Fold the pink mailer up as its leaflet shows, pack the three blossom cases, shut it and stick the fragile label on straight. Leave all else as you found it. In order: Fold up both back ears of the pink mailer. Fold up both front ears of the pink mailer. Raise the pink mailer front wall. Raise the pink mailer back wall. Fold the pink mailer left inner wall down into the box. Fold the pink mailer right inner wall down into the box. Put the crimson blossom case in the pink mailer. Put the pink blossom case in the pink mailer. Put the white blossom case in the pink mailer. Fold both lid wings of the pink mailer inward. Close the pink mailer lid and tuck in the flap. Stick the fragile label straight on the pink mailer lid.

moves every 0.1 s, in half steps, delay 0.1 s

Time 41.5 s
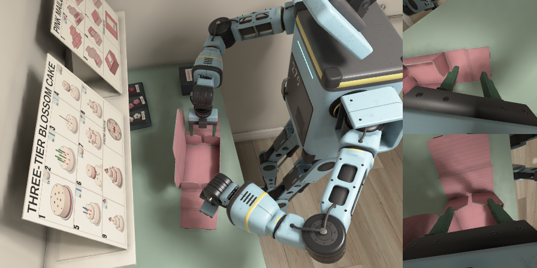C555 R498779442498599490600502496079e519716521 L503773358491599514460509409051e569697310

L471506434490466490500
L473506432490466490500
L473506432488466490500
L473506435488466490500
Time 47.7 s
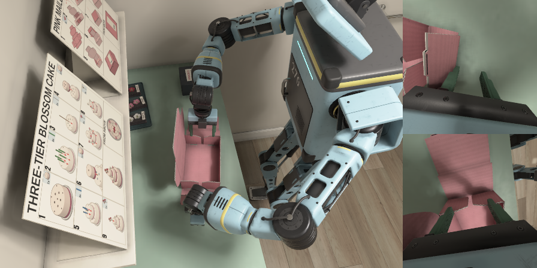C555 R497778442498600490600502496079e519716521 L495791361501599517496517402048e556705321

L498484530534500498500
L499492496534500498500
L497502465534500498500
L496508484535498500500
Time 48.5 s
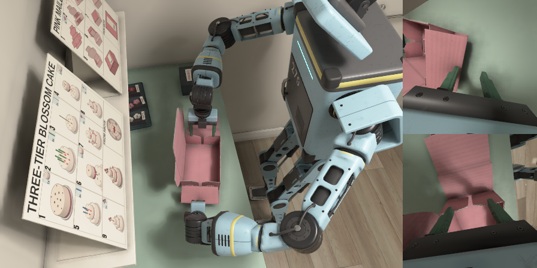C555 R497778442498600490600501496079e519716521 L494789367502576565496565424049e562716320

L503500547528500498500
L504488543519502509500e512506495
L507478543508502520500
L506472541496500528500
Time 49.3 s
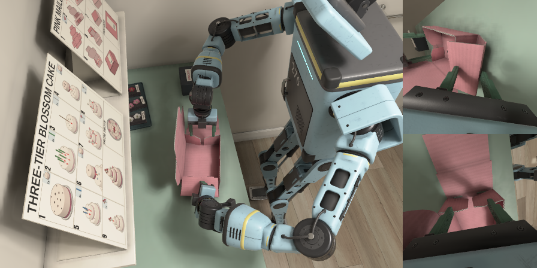C555 R497779442499599490600501496079e519716521 L496779383481572566478563425051e570712314

L491498541471490522500
L489504535471488519500e471474507
L488512525470488514500e467480514
L487516515468486513500
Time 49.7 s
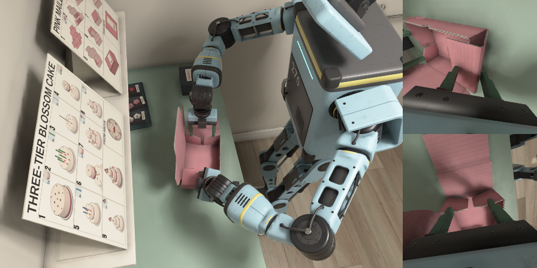C555 R497779442499599490600501496079e519716521 L495780390466581547477541412051e565707315

L486518508468484513500
L484524504468482513500
L483526502467482512500
L485532498467482512500
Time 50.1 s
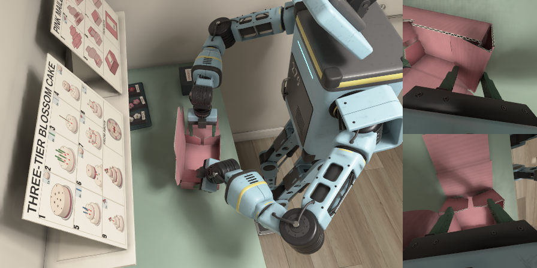C555 R497779442498599490600501496078e519716521 L492782393454585526484521404052e561709318

L486534494467480512500
L489528491477486508500
L492512491
hold
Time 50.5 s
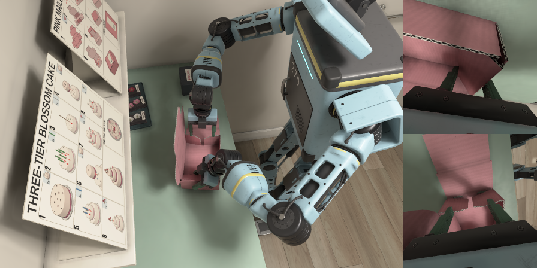C555 R497779442498599490600501496079e519716521 L490786393446584506493503400051e556716326

hold
L492510486486490505460
L488516476476482509460
L490518474473482509460e479516528
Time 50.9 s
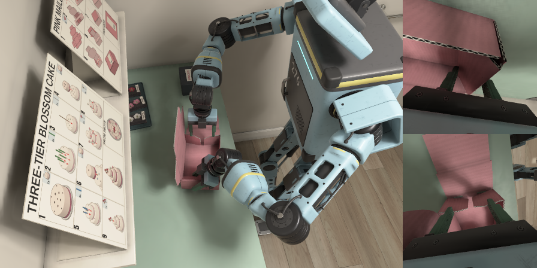C555 R497779442498599490600501496079e519716521 L490787391444583498498496400051e555716327

L494514473476484506500e482510522
L498508480486490502500
L498506486
L496504487497498500460
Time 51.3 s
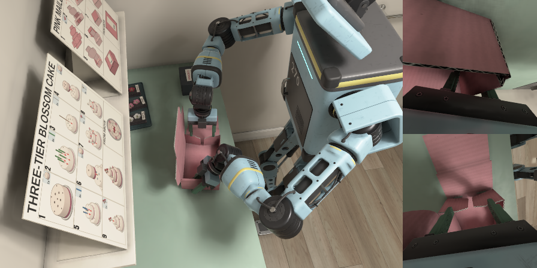C555 R497778442498599489600501496078e519716521 L489789388442579483507484401028e552719331

L496502487497498500472
L496502490
hold
hold
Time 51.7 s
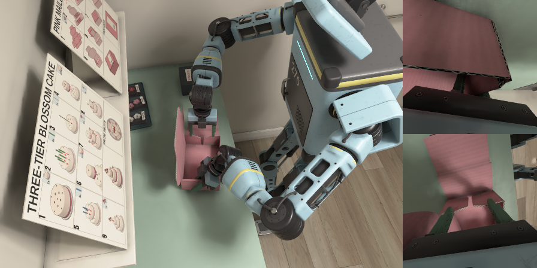C555 R497779442498599490600501496078e519716521 L489789387442580485505485401019e552719330

hold
L496508493493494501494
L497514494
L497518494
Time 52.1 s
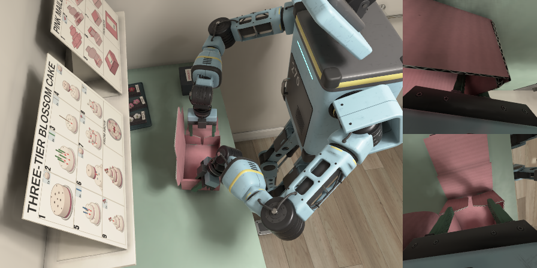C555 R497779442498599490600501496078e519716521 L489790387442580485505485401019e553719330

L496518496
L497522497
L497528497
L497534497497496500504
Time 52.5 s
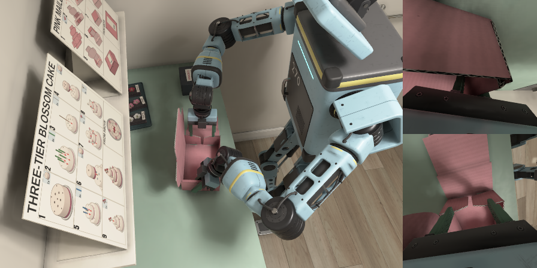C555 R497779442498599490600501496078e519716521 L489790387441580485506485401020e553719331

L497538497497498500500
L499540499497498500500
L499540499500500500500
L497540500
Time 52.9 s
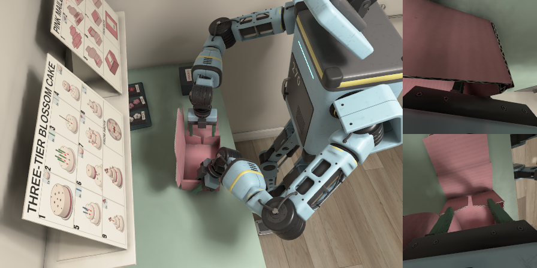C555 R497779442498599489600501496078e519716521 L489791387443581486505487401020e553720330

L497540500500502503500
L497538500501502504500
hold
hold
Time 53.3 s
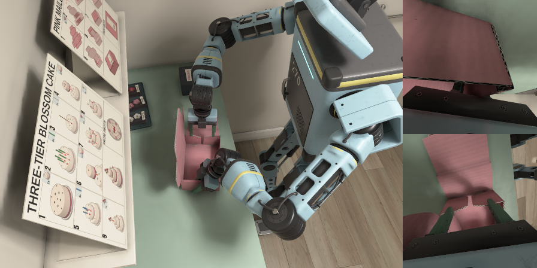C555 R497779442498599489600501496079e519716521 L489792387444582488504488401020e553720330

hold
L496534498498500507512
L496536498
hold
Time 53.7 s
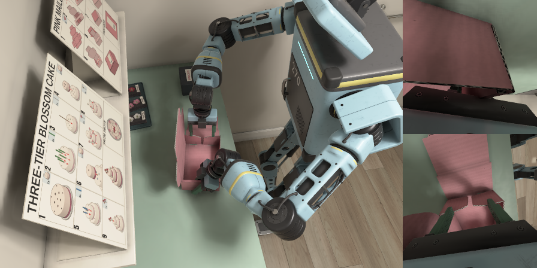C555 R497779442498599489600501496078e519716521 L489793387444582488504488401032e553720330

hold
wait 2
R503506506504498496472 L496526501507504507468
R503488506 L496518504514510506500
R501476504503502500500 L496510504515512508500
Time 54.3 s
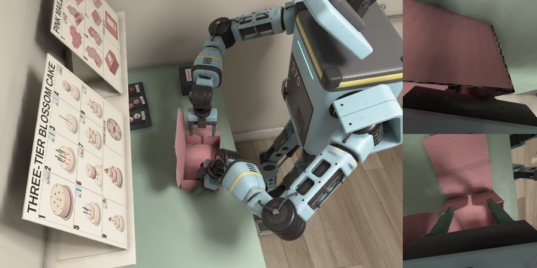C555 R498778443500600491600500496071e518716521 L489793388444583492502491400025e554719328

R500470506 L494502503515512508500
R504478507501502499500 L496504501510508507500
R504482507500502497500 L496504498
R503482503 L499496501e501496499
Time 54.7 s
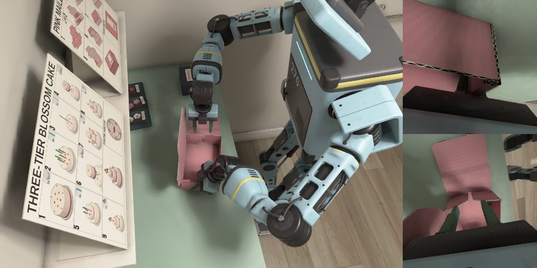C555 R498773444499600492600501495050e518714523 L489792388443582503495500400010e557718325

R501482501 L500488500e500490497
R500490500 L500490500
hold
hold
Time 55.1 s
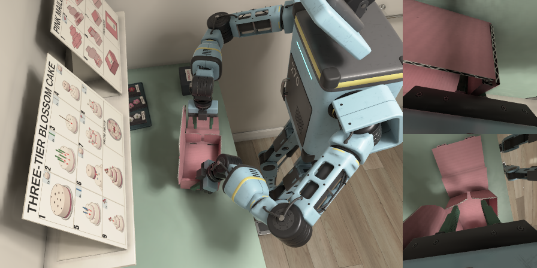C555 R498768444499600491600500494050e517711523 L488789388441581502495499400009e557716325

hold
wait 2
R503506500
R503508500 L506506500
hold
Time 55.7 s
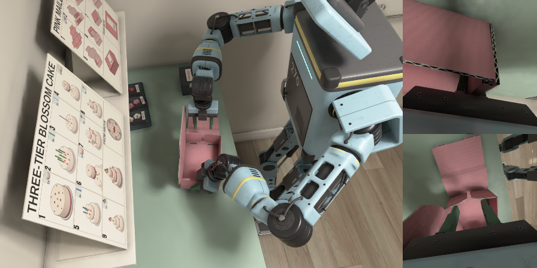C555 R498769444500600491600500494050e518712523 L489789388441581502495499400009e557716325

hold
hold
B500500502
B502503511
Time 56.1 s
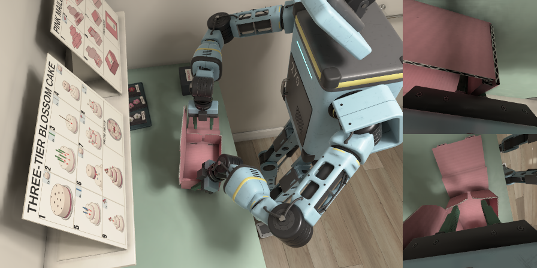C555 R498769444500600491600500494050e517712523 L489790388441581502495499400009e557717325

B505507526
B509512542
B511515554
B513518564
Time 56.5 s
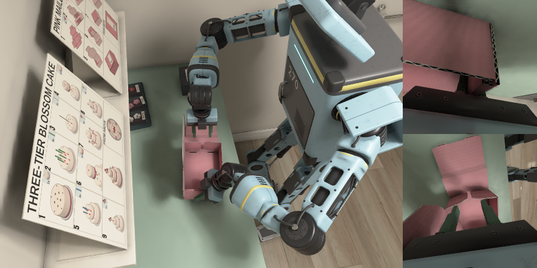C555 R497769427501600491600500506050e507712508 L494790371441581495507499400009e568717315

B513519569
B513520570
B513519566
B511516557
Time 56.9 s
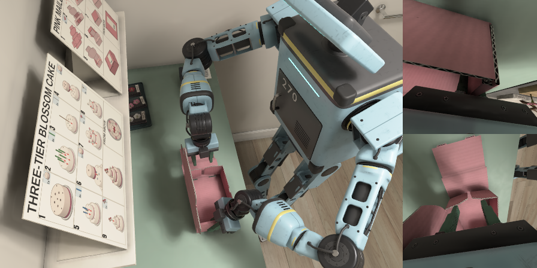C555 R498769400502600492597500524050e494712485 L505790344443581485525499403009e586717305

B509512545
B506508531
B503504516
hold
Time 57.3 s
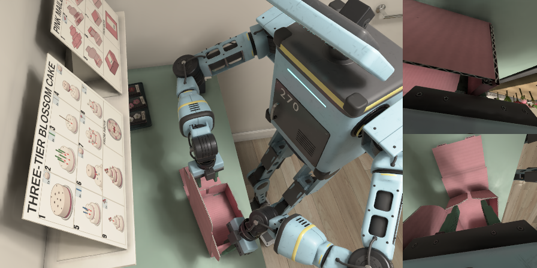C555 R501769382503600492593500536050e486712462 L516790327446581478537500407009e604717297

hold
hold
hold
hold
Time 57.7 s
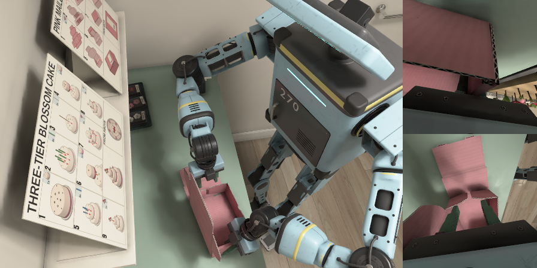C555 R501769383503600492593500536050e486712462 L516790328446581478537499407009e604717298

R496496531500516500500 L491498511500502500500
R491492563503532500500 L481498521501504501500
R489490579503538500500 L478496526501504501500
R490490575501538499500 L479498528
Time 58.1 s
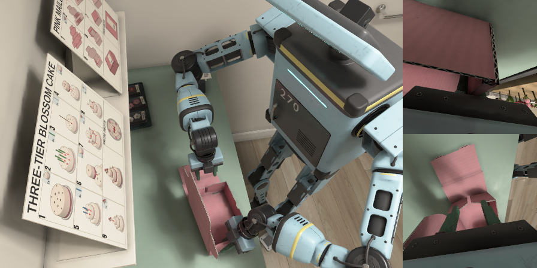C555 R500768391502600492598500521050e485712469 L513789330445581479535500406009e602717298

R489492573503540497500 L481500526500504500500
R489496573503540497500 L483500529
R487496575504538499500 L485500531501504501500
R486498573504538499500 L485500533e476502512
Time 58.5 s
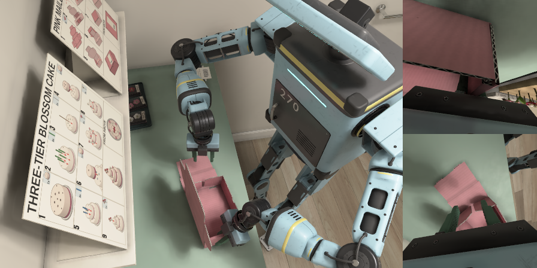C555 R498766407500600493600499491050e484712485 L509789336444581480533500406009e597719301

R483500570503538497500 L485500531500502500500e474500513
R481502567501538499500 L486498529501502499500
R478506561501538499500 L488500531501504499500
R477508560504538499500 L488502528
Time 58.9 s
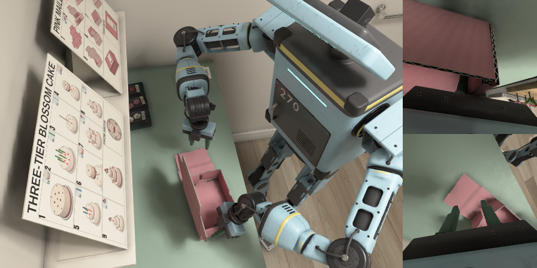C555 R494766422499600494593498463050e486710500 L506789343444581482531500405009e592720304

R475508559504538499500 L488500528501502501500
R477508557501538499500e515484554 L486500529501502501500
R477508560501538499500 L486500529500504500500
R477506560504538499500 L486500529
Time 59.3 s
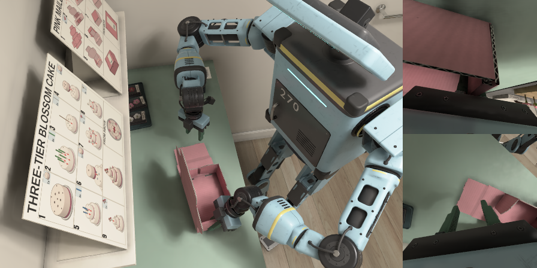C555 R488768437499600496576498435050e490708515 L503789350444581483529500404009e587722308

R477506560504538499500 L486498529500502500500
R478508559501538499500 L488500528501502501500
R478508561501538499500 L486500529501504501500e478500515
R478508561501538499500 L486500529
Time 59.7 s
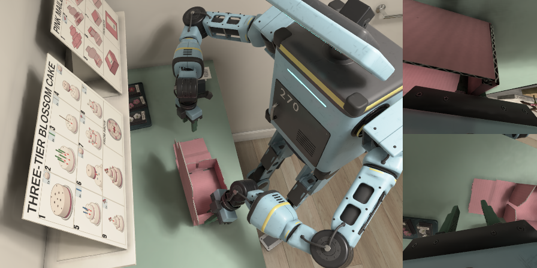C555 R484769448499600498558499418050e494706524 L500789355443581484527500404009e583723310

R478508561503538500500 L486498529500502500500
R480508557503538500500 L488502528500502500500
R483516552501534499500 L489512526
R484526542501526499500 L492520521500502500500
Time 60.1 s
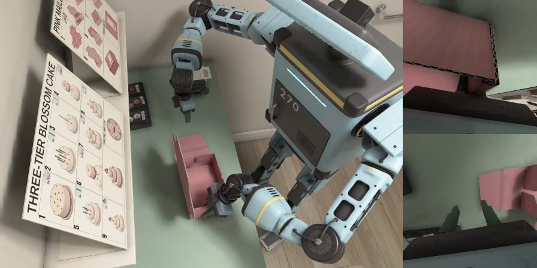C555 R480771461499600499532500405050e500702533 L497790362443581485525500403009e579724314

R491520525501514499500 L495522510
L498520504501502501500
L500518500
hold
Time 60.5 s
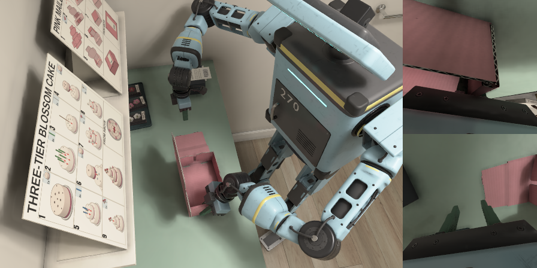C555 R478775466500600500524500403050e502701536 L496792364445582487524501403009e577725317

hold
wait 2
R499496499
R496494498
R496494498
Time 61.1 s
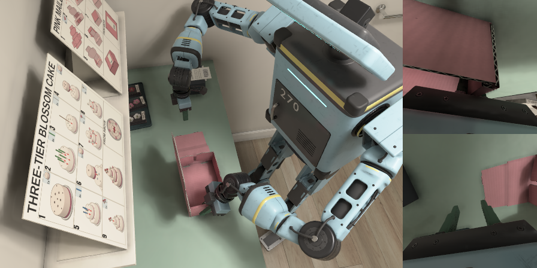C555 R478774466500600500524500403050e502701536 L496792364445582487524501403009e577725317

hold
hold
R499506499500502500500
R500538497
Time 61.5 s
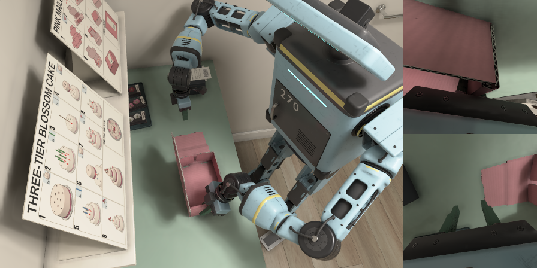C555 R478774466500600500524500403050e502701536 L496792364444582487524501403009e577725317

R500572497
R500588497
R501584499500502500500
R501558499e495518486
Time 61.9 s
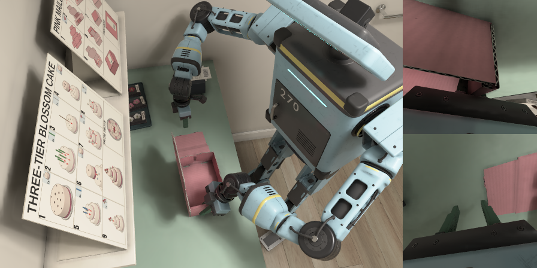C555 R478791465501600500522500403050e501708532 L496792364444582487524501403009e577725317

R500532497
R497518497
R500516497
R499514499
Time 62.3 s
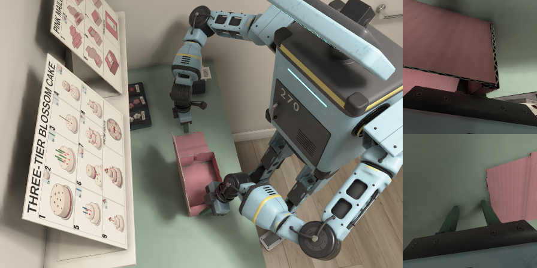C555 R478795465500600500522500402051e500710531 L496792364444582487524501403009e577725317

hold
hold
R502508485
R505502473
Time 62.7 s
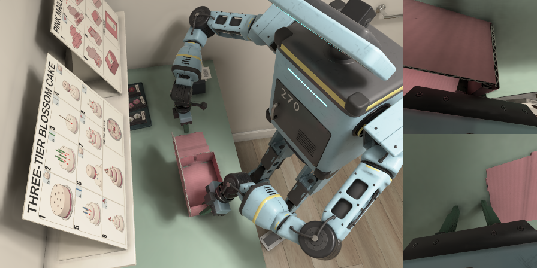C555 R478795464500600501522501402048e500710530 L496792364444582487524501403009e577725317

R507502472
R503500483
R500496489
R502490490493500498500
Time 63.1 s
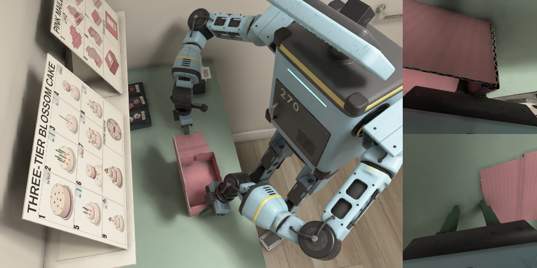C555 R479795462500600501522501402049e499711529 L496792364444582487524500403009e577725317

R502484487487500498500
R502478487485500498500
R503476483480498496500
R504474480476500495500
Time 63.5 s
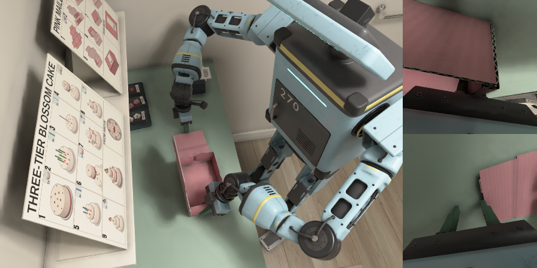C555 R479792461501600494522494403048e501709531 L496792364444582486524500403009e577725317

R507474475471500492500
R508474468468500492500
R510480458468500492500
R512486448472500493500
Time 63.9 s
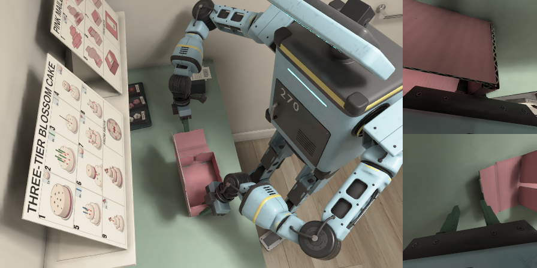C555 R480786456506596471521470407049e504705537 L496792363444582486524500403009e577725317

R513494444480500496500
R513496447490500498500
R510504455499500499500
R508512462507500502500
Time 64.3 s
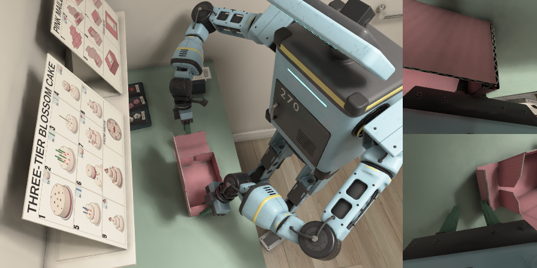C555 R483786445508593463521462410050e502709533 L496792363444582486524500403009e577725317

R503528483520500504500
R498536504531500507500e477518461
R497534514531500507500
R495526513525500507500
